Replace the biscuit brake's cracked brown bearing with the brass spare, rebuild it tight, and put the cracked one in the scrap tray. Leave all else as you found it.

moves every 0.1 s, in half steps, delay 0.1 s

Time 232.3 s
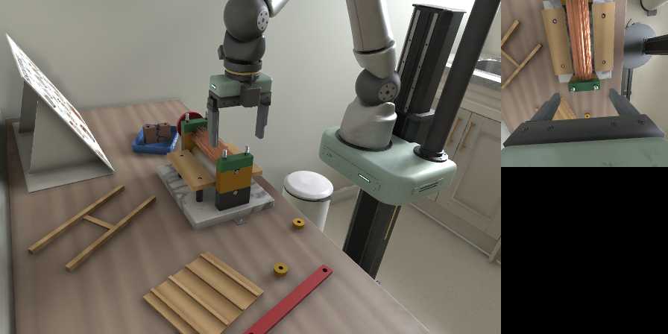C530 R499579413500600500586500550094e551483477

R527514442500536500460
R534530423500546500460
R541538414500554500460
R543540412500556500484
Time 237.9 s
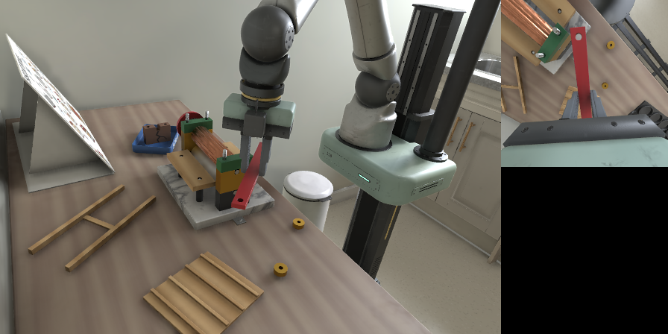C530 R506581390500600499599500483021e550488462

R445488592500456500500
R443494592500456500500
R443498592500456500500
R445502590500458502500
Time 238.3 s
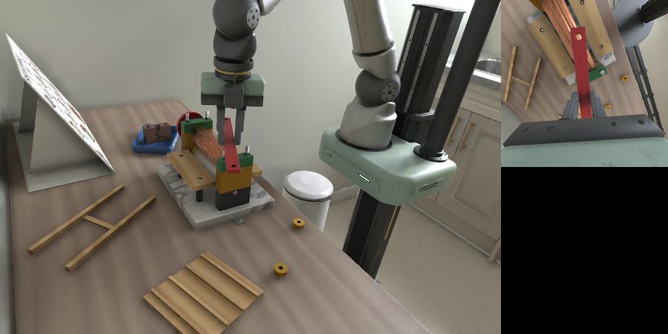C530 R494579410500600500598500517021e549485473

R450506585500460502500
R462510565502468500500e484504534
R472510546502478500500
R481510527500486500500
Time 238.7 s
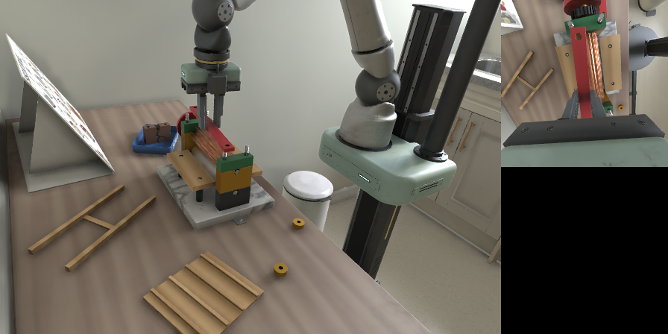C530 R483580428500600500589500545021e546485481

R492508513500492500500
R497504504
hold
hold
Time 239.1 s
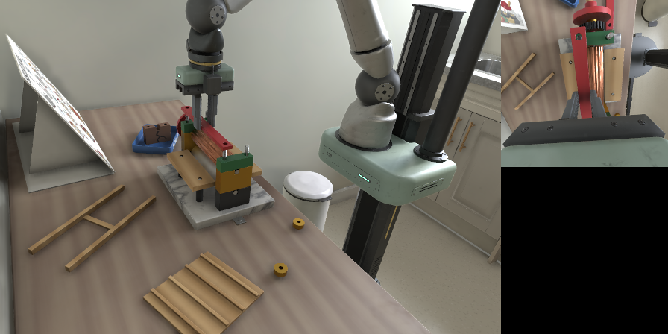C530 R481582432500600500586500551021e545485483

R500508500
R500518500
R500526500
R500528500
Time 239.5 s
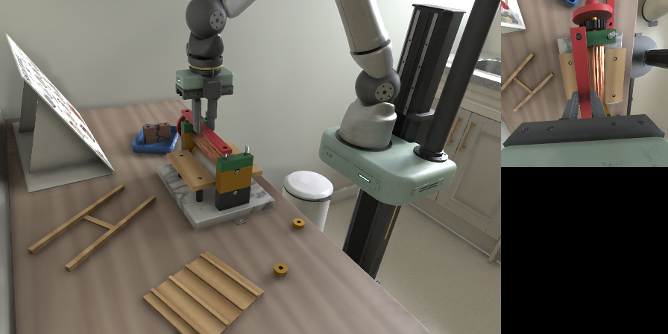C530 R481585432500600500586500551021e544486483

R502522500
R502512500
R500504500
hold
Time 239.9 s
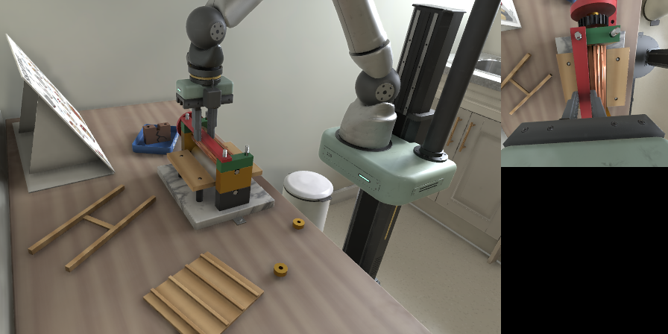C530 R481589432500600500586500551021e542487483

hold
R500502500500500500517
hold
hold
hold
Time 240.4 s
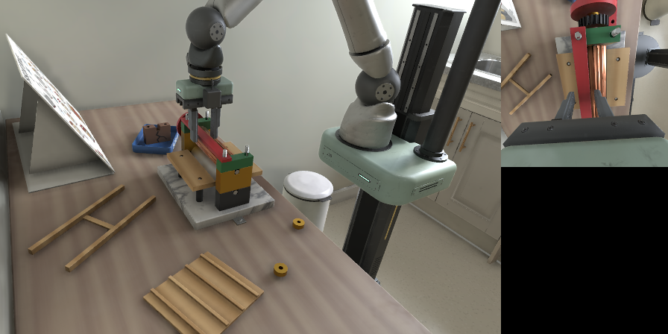C530 R481590432500600500586500551038e542487483

R500496500
R500484500
R500472502
R499468510
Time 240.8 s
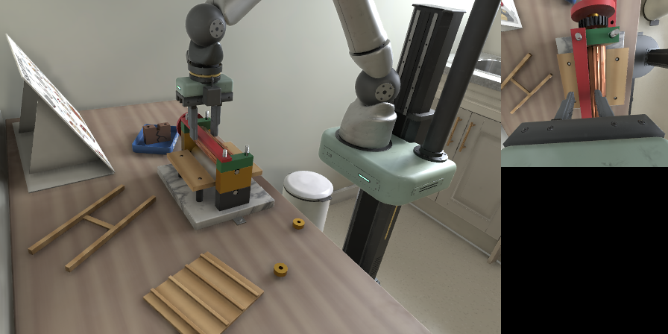C530 R481587432500600500586500551038e542487483

R495468525
R489470556
R484474583
R482482599
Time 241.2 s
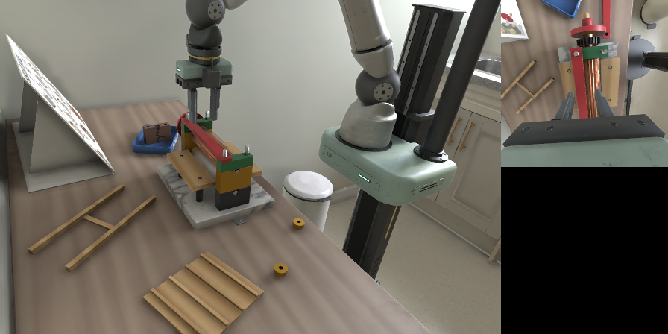C530 R479580441500600500586500551038e547484486

R481488603
R480494607
R480502607
R481512605
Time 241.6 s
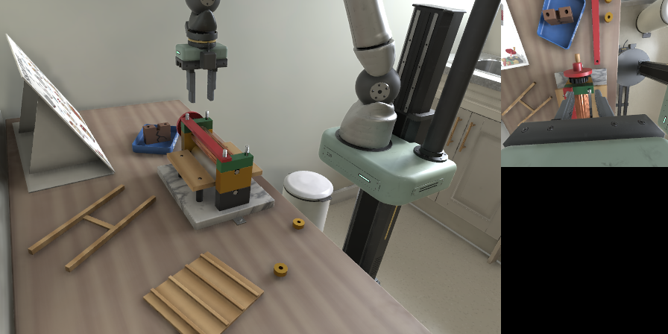C530 R475578464500600500586500551038e551482493

R481522603
R480538599
R481552591
R486570576
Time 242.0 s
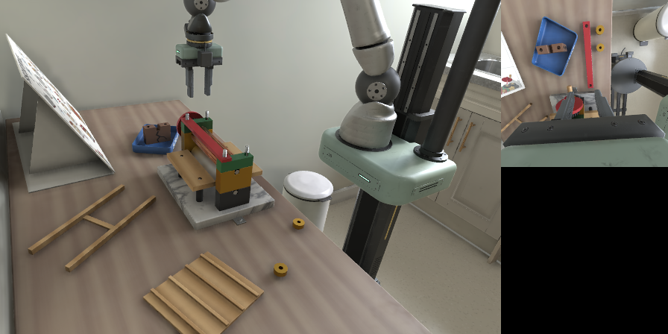C530 R471585487500600500586500551038e550483500

R490582560
R495578537
R498562516
R499540506
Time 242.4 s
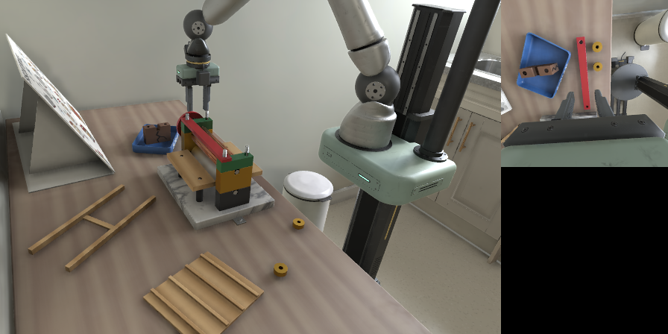C530 R469601498501600500586500551038e542488507

R498524502
hold
hold
R500498500500500502500
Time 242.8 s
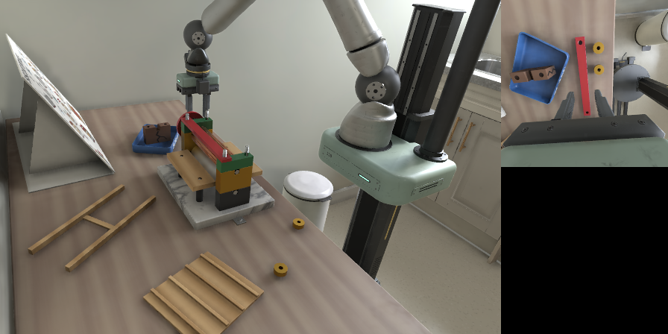C530 R468606498500600500586500551038e538491508

hold
R500500500
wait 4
R500516500
R500534500
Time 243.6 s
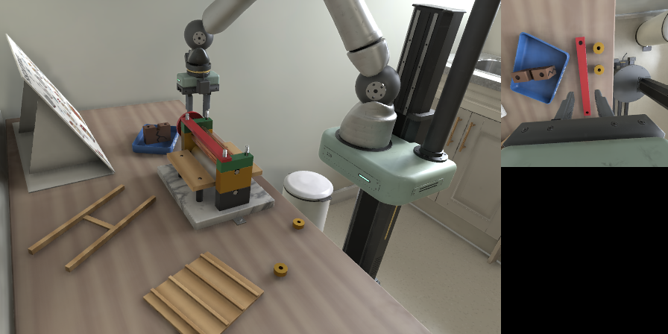C530 R468606498500600500586500551038e539490507

R500552500
R500564500
R500564500
R500552500
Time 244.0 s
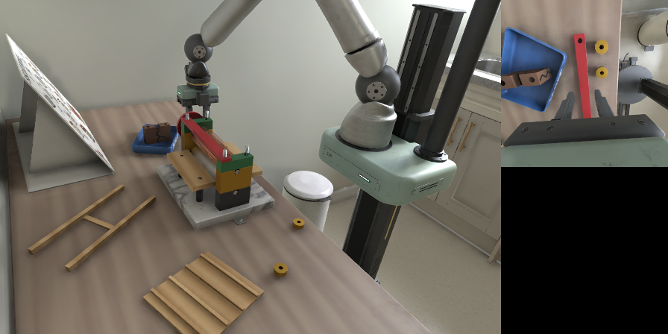C530 R468616498500600500586500551038e533495508

R500536500
R500520500
R500508500
R500502500
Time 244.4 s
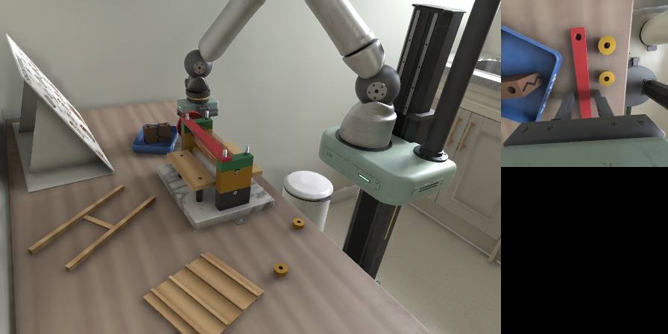C530 R468625498500600500586500551038e528499509

hold
R500500500500500500462
hold
hold
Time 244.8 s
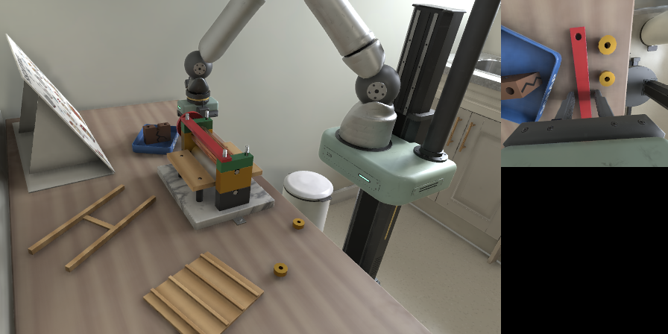C530 R468625498500600500586500551024e528499509

hold
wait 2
R500486500
R500466500
R500438498
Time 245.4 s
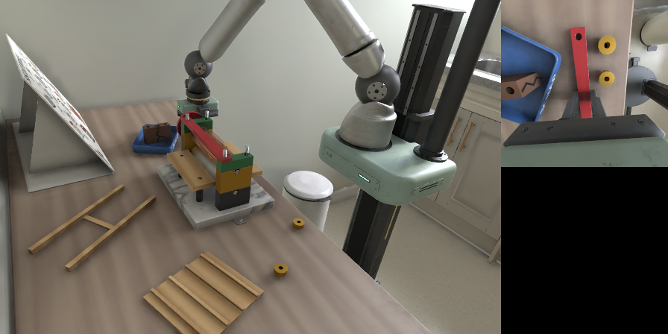C530 R468624498500600500586500551021e529499509

R502414498
R505400489
R508396481
R512400470
